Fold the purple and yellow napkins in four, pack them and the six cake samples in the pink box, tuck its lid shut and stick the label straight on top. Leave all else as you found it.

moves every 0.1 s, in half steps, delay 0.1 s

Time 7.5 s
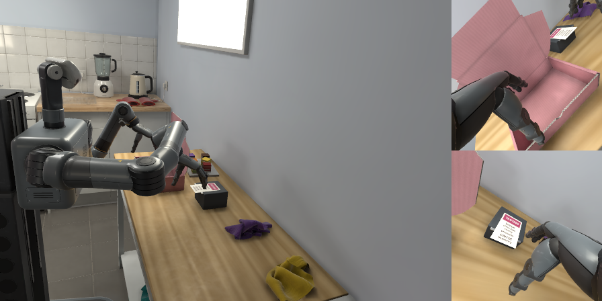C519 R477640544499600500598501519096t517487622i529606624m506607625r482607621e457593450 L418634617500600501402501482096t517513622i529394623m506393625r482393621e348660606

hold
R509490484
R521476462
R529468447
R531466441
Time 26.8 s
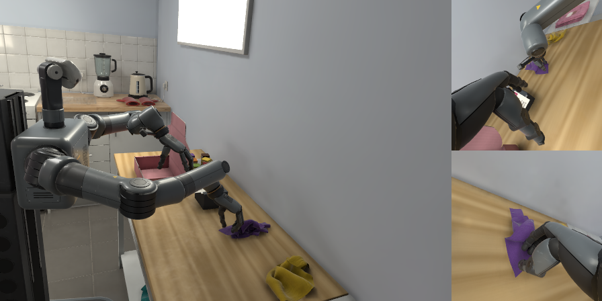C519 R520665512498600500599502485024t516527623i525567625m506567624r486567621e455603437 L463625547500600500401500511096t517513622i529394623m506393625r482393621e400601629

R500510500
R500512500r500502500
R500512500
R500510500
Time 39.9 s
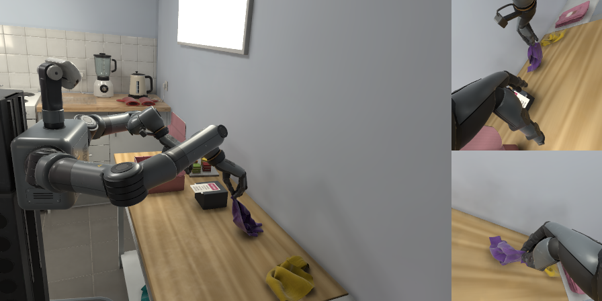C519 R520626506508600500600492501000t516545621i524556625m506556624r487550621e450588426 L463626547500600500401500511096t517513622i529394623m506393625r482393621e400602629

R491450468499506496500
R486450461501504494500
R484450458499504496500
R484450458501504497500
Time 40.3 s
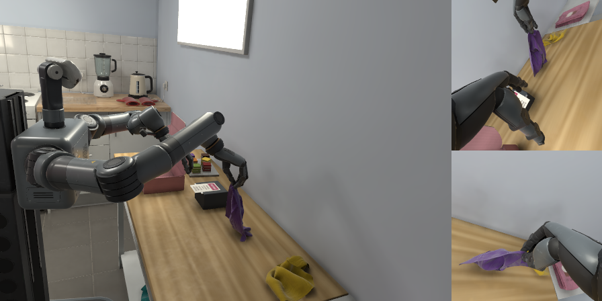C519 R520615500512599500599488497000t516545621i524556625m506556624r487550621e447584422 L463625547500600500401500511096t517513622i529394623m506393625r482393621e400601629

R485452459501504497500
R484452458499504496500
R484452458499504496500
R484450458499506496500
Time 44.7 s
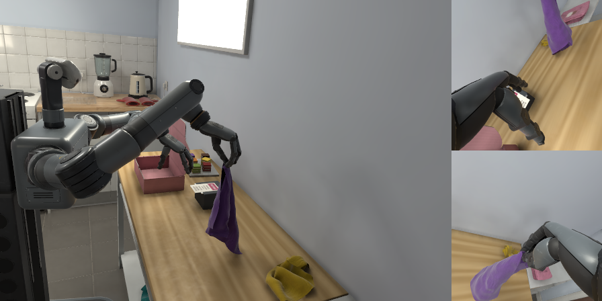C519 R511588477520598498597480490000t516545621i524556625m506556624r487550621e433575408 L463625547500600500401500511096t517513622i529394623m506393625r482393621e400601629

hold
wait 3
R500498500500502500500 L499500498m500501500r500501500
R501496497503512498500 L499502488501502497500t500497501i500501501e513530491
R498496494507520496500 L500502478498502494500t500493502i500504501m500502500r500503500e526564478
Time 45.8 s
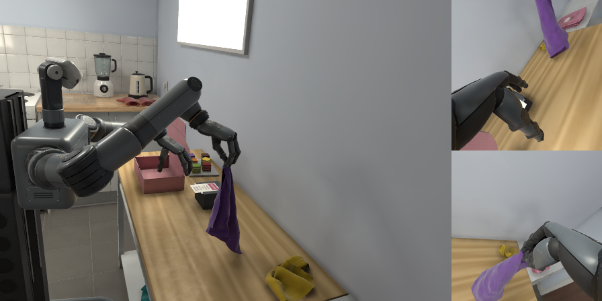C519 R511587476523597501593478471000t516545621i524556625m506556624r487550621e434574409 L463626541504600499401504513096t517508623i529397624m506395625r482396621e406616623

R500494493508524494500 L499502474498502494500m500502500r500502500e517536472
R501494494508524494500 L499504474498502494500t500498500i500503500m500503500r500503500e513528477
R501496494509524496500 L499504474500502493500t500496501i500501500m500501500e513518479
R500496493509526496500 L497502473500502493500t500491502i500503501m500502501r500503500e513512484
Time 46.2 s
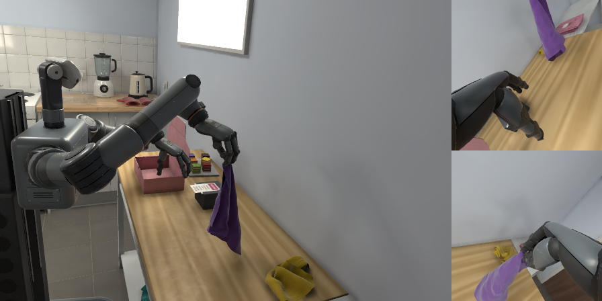C519 R512586474527596503585477453000t516545621i524556625m506556624r487550621e435573411 L463627535509600498402509515091t517507624i528400625m506399624r483399621e409624617

R498494494509526496500 L498500472498504494500t500499500i500499500m500501500e513508484
R498494494508524494500r500499500 L498502472498504494500t500494501i500504501m500503500r500504500e511506488
R501494494508524494500 L499504474498502494500t500503499i500499499m500501500r500502500
R501494494508524494500 L498504475498502494500t500499499i500502499m500505500r500503500
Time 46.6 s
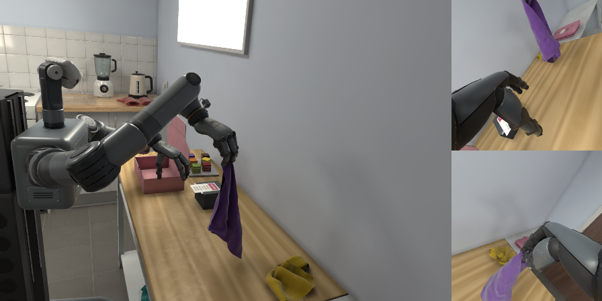C519 R512585473531595504574478436000t516545621i524556625m506555624r487550621e437573413 L463627530514599497403514517085t517502625i528402626m506401625r483402621e412626613

R500494493509524496500 L498504475498504494500i500501499m500504500r500502500
R498494494509524496500 L499502474497504492500t500498500i500504500m500504500r500503500
R498494494508526494500e505490511 L499502474498502494500t500498500i500502500m500501500
R501494494508526494500e501480512 L498504472498502494500t500490501i500506501m500503500r500503500
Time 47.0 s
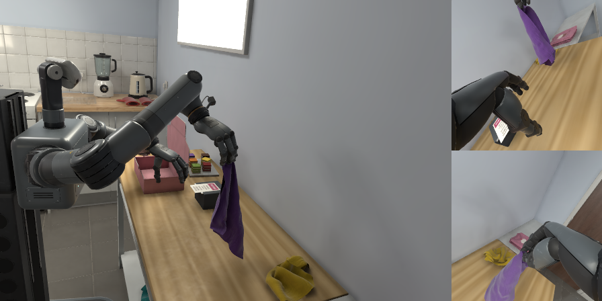C519 R512583471536593504560481422000t516545621i524556625m506555624r487549621e438572415 L463628524519598495404520519080t517501624i528404625m506405625r483405621e414626611

R501494494509524496500e498478511 L498504472498502494500t500497500i500503500m500503500
R501494494509524496500e498480511 L498502475498504494500t500494501i500504501r500504500
R499494496509524496500e498480511 L498502475498504494500t500503499i500499499r500502500
R499494496508524494500e498480511 L499502474498502494500t500500499i500502499m500504500r500503500
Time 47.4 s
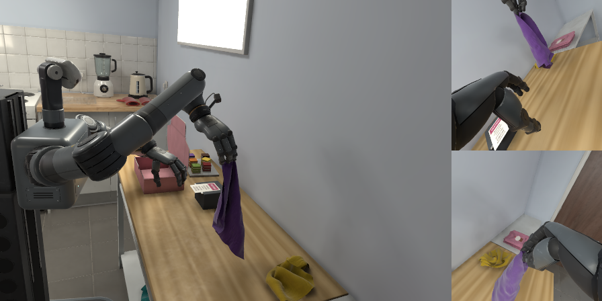C519 R512582470540592504543485411000t517545621i524556625m506555624r487549621e438568418 L462629518523597494405524521071t517495624i528409625m506408625r483408621e417627607

R498494494508524494500e498480511 L499504474498502494500r500502500
R500494493511524495500e498480511 L498504475500504493500t500497500i500504500m500504500r500504500
R500494493511524495500e497478514 L498504475500504493500t500494500i500504500
R501494494509526496500e496476515 L498504472498502494500t500498500m500502500
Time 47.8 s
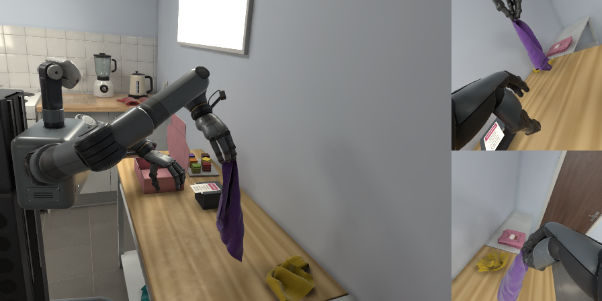C519 R513581469544590502526490404000t517545621i524556625m506555624r487549621e438563420 L462630512528596493407529523067t517495624i527411624m506412625r484411621e419627604

R499494496509526496500e495474518 L498502472497502492500t500497500i500503500r500502500
R499494496508522494500e493474514 L499502477498502494500t500491499i499507500m500504499
R499496496505514497500 L498502487498502497500t500499500i500502500m500501500
L499500496t500501500i500499500m500501500
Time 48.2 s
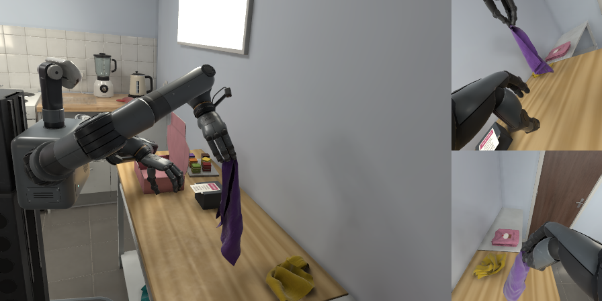C519 R513580467548588500507496400000t517545621i524556625m506555624r487549621e437558424 L462630507533594492409534524059t517490624i527416625m506414625r484414621e421627601

hold
hold
hold
hold
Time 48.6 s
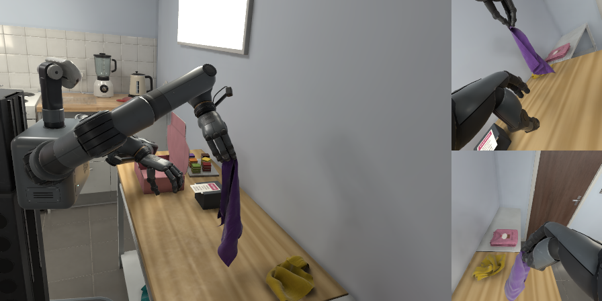C519 R513579467548588500505497400000t517545621i524556625m506555624r487549621e437557424 L462631506533594491409534524059t517491624i527415625m506415625r484415621e421628601

hold
hold
hold
hold
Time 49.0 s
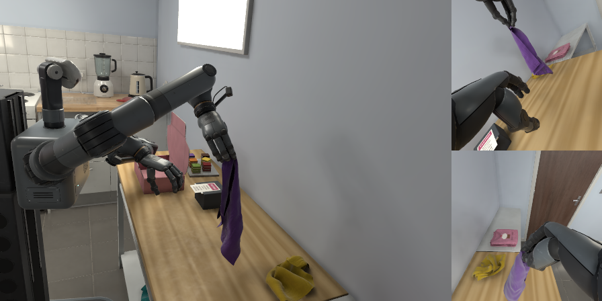C519 R513579467548588500505497400000t517545621i524556625m506555624r487549621e437558424 L462630506533594491409534524060t517491624i527415625m506415625r484415621e421628601

hold
hold
hold
hold
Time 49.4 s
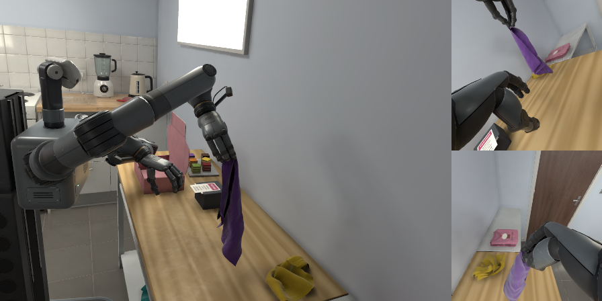C519 R513579467548588500505497400000t517545621i524556625m506555624r487549621e437558424 L462630506533594491409534524060t517491624i527415625m506415625r484415621e421628601

hold
hold
hold
hold
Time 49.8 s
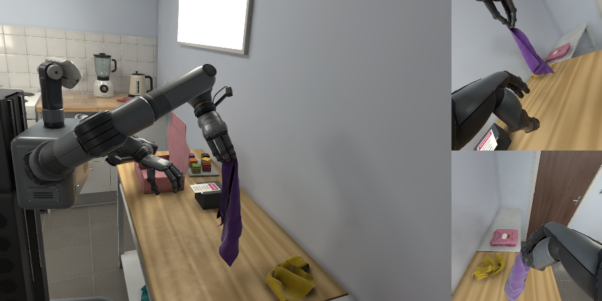C519 R513579467548588500505497400000t517545621i524556625m506555624r487549621e437558424 L462630506533594491409534524060t517491624i527415625m506415625r484415621e421628601

hold
hold
hold
hold
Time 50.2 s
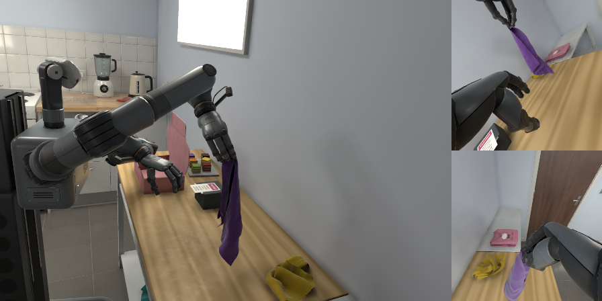C519 R513579467548588500505497400000t517545621i524556625m506555624r487549621e437558424 L462630506533594491409534524060t517491624i527415625m506415625r484415621e421628601

hold
hold
hold
hold
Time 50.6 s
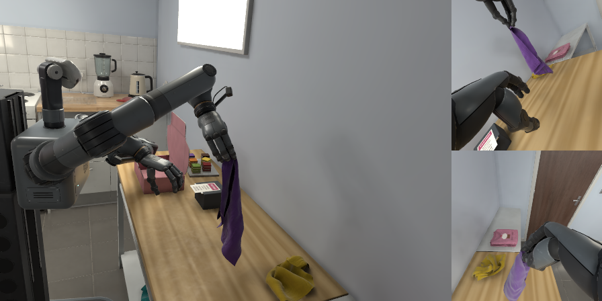C519 R513579467548588500505497400000t517545621i524556625m506555624r487549621e437558424 L462630506533594491409534524060t517491624i527415625m506415625r484415621e421628601

R496500512 L508496487512500499500i500501500m500501500r500501500
R494500523e500488514 L517492474522500497500t500499500i500502500m500502500r500502500
R493500526e499484517 L518492469525500498500t500496500i500503500m500501500
R492498524e499486517 L518492469525500498500t500498500m500502500r500502500
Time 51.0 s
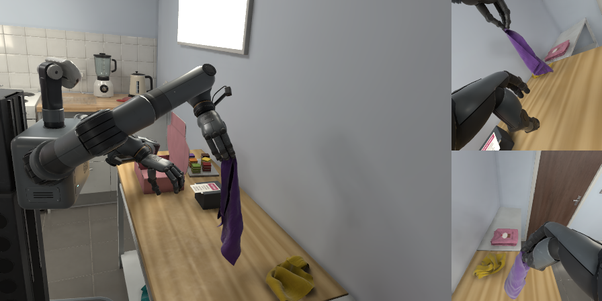C519 R512580470548588500505497400000t517545621i524556625m506555624r487549621e437556426 L464630504534594499410533527059t517491624i527416625m506416625r484415621e425624596

R491500526e501488516 L519490471524500496500t500497500i500502500r500502500
R492498524e501490516 L519492471524500496500t500493500i500504500m500503500r500502500
R493500526e502490518 L519492471525500498500t500499500i500501500m500501500r500502500
R493500526e501490519 L517492472525498498500t500495500i500503500m500502500r500502500
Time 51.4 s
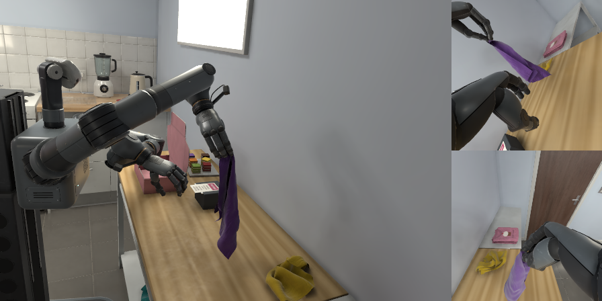C519 R511579475548588500505497400000t517545621i524556625m506555624r487549621e437554429 L469628498536592516410530532053t517487624i527419625m506418625r484418621e432616585

R491498526e501490519 L517492472524500496500t500502500i500500501
R491500526e502490518 L519492471524500496500t500501500i500501500m500502500r500502500
R491498526e502490518 L519492471524500496500t500501500m500502500
R493500526e501492519 L517494472524500496500t500499500i500502500m500502500r500502500e509454453
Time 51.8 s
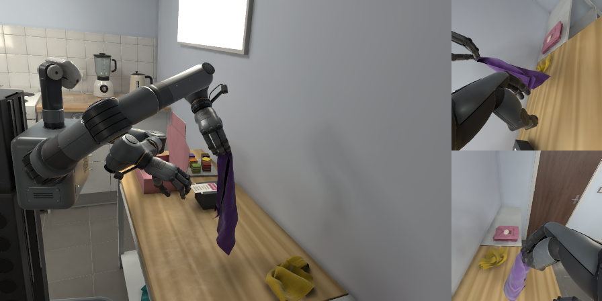C519 R509579481548588499505497400000t517545621i524556625m506555624r487549621e438551434 L473625492538586534410525537049t517485624i527420625m506419625r484420621e436608573

R492500524e501492519 L517494472525500498500t500496500i500502500m500501500e507442457
R492500527e501492519 L519494471525500498500t500498500m500502500r500502500e503436455
R491498526e501492519 L519494471524500496500t500497500i500502500e499436452
R492500524e501492519 L518496473524500496500t500494499i500504499m500503499r500502500e495442453
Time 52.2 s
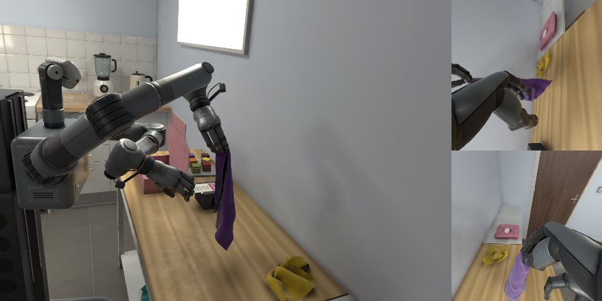C519 R507579486548588500505497400000t517545621i524556625m506555624r487549621e438550438 L478623487539577550411520540045t517483624i526422625m506421625r485421621e438596563

R495500518e497490514 L519500482525500498500t500499500i500501500m500501500e491446458
R496500512e495490511 L521504488525502498500t500496500i500503500m500502500r500502500e490452463
R497498507e494492506 L523506492524502496500t500502500i500500501e488456464
R497498507e494492506 L523506494524500496500t500501500i500501500m500502500r500502500e486462461
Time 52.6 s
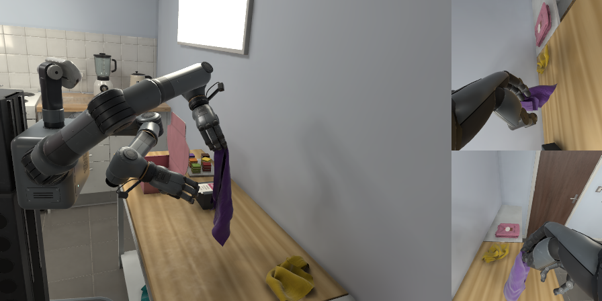C519 R506580490548588499505497400000t517545621i524556625m506555624r487549621e438548441 L482622483541566563411514543040t517480623i526425625m506423624r485423621e436584553

R497500507e493490507 L523504494525500498500e486476461
R498500508e494490509 L523504494525502498500i500501500m500499500r500502500
R498500508e494490509 L524506493524502496500t500499500m500501500
R498498508e494492506 L522504493524500496500e494516470
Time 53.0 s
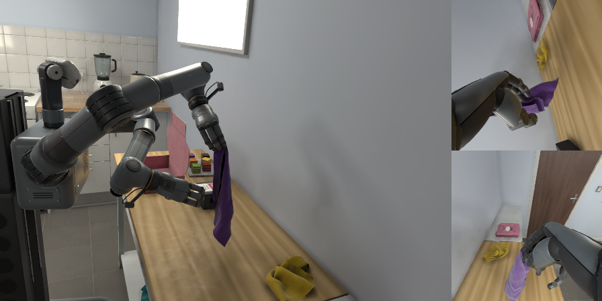C519 R506579492548588500505497400000t517545621i524556625m506555624r487549621e436546443 L488622482542552575411507545039t517481623i526426625m506425624r485425621e433579544

Re497496502 L512502497515500497500e503530486
Le508538504
R498500501 L503498501i500501500m500501500r500501500e507534507
R498500504 L509500499509500499500t500497500i500503500e501530494
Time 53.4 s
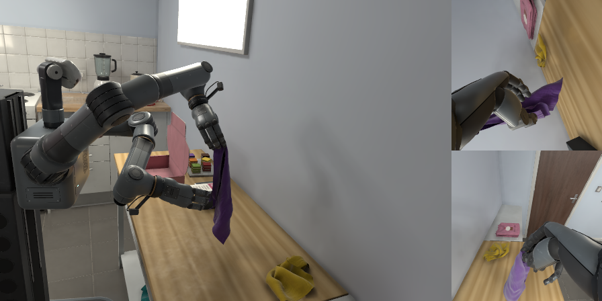C519 R506579493548588500505497400000t517545621i524556625m506555624r487549621e436544444 L491623481543542580411503546038t517480623i526426625m506426624r485426621e433585541

R497498507e494492506 L517502496519500497500t500499500i500501500e497528481
Re494490506 L513502494515500497500e496518483
hold
L501500502
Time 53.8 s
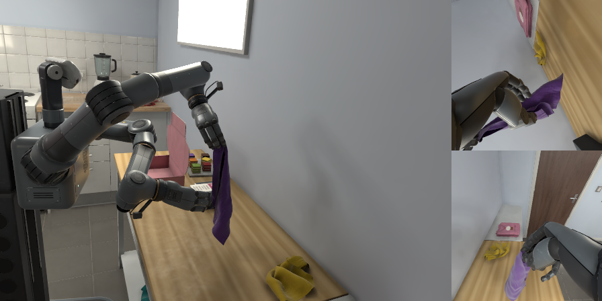C519 R505579493548588500505497400000t517545621i524556625m506555624r487549621e435543445 L493623481543534583411500546035t517479623i526428625m506427624r485427621e432590538

hold
hold
hold
hold
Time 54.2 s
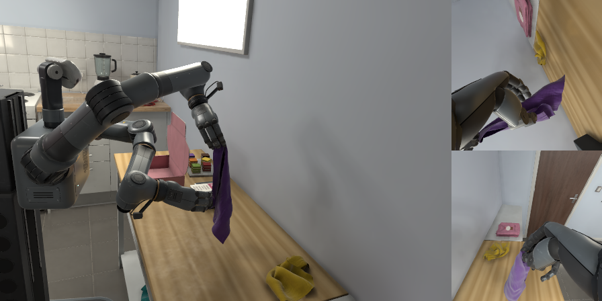C519 R505579494548588500505497400000t517545621i524556625m506555624r487549621e435543445 L494623481543534583411500546036t517479623i526427625m506427624r485427621e432590538

hold
hold
hold
hold
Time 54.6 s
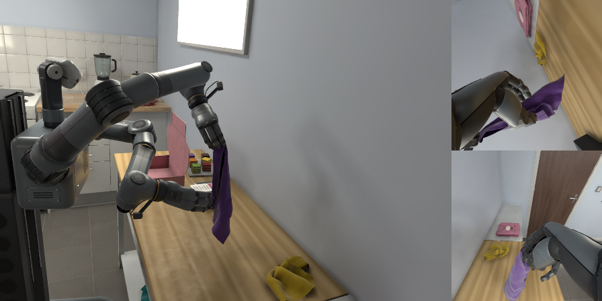C519 R505579494548588500505497400000t517545621i524556625m506555624r487549621e435543445 L494623481543534583411500546036t517479623i526427625m506427624r485427621e432590538

hold
hold
hold
hold
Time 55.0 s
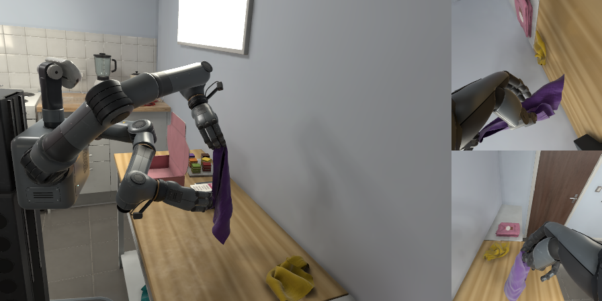C519 R505579494548588500505497400000t517545621i524556625m506555624r487549621e435543445 L494623481543534583411500546036t517479623i526427625m506427624r485427621e432590538

hold
hold
hold
L502504511i500502500r500502500
L504506521t500495499i500504499m500501500r500504500e506490520
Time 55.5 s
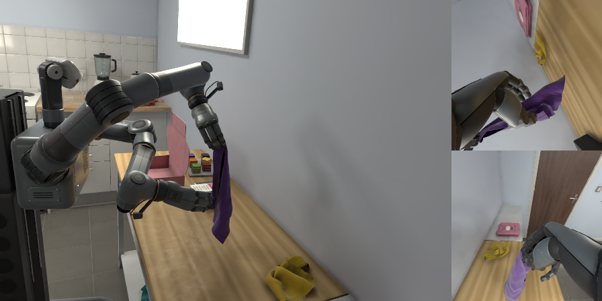C519 R505579493548588500505497400000t517545621i524556625m506555624r487549621e435543445 L494623481543534583411500546036t517479623i526427625m506427624r485427621e432590538

L507506524t500499500i500503500m500502500r500502500e505482518
L507506524t500497500i500503500m500501500r500504500e504482521
L507506524t501489498i499507499m500503499e506490523
L507506524t500497500i500504500m500504500r500505500
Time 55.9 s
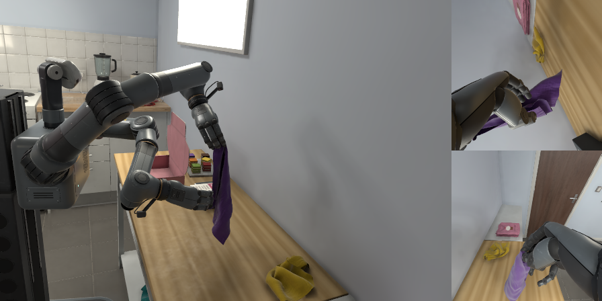C519 R505579494548588500505497400000t517545621i524556625m506555624r487549621e435544445 L495624487544534583411500546031t517477623i525431625m506428624r485431621e433588542

L508506523t499498500m500504500
L508506523t499501502m500504501
L507506522t499500500i500501500m500500501r500502500
L508506519t501492498i500506498m500502499r500504500
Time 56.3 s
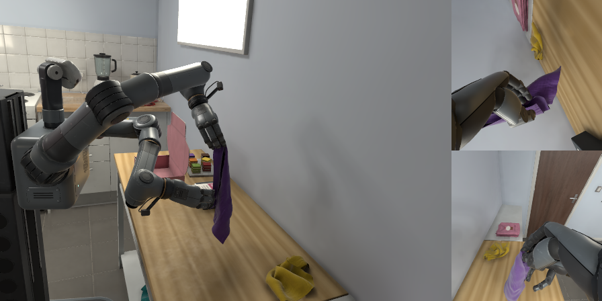C519 R505579494548588500505497400000t517545621i524556625m506555624r487549621e435544445 L497626492543534583411500546023t517473624i525435625m506433625r486435621e435587547

L509508518t500499500i500501500m500502500r500499500
L508508519i500499501r500499500
L507506517i500497501
L504504514r500499500
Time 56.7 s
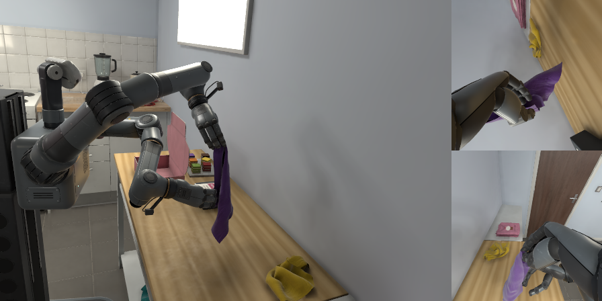C519 R505579493548588500505497400000t517545621i524556625m506555624r487549621e435544445 L499628496543534583411500546019t517471623i525436625m506434625r486435621e436588551

L503504515
L503504515
hold
hold
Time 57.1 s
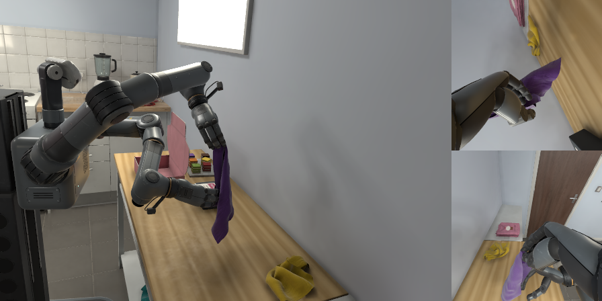C519 R505579494548588500505497400000t517545621i524556625m506555624r487549621e435544445 L499629499543534583411500546020t517471624i525435625m506435625r486435621e436588554

L500500500
hold
hold
hold
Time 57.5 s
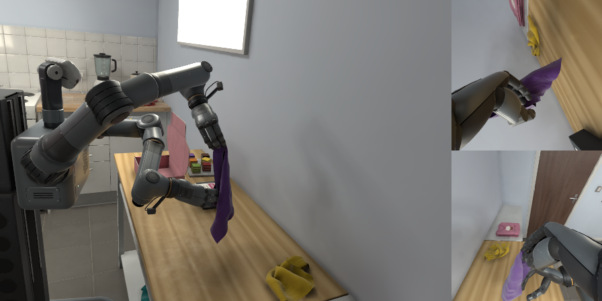C519 R505579493548588500505497400000t517545621i524556625m506555624r487549621e435544445 L499629499543534583411500546020t517471624i525435625m506435625r486435621e436588554

hold
hold
hold
hold
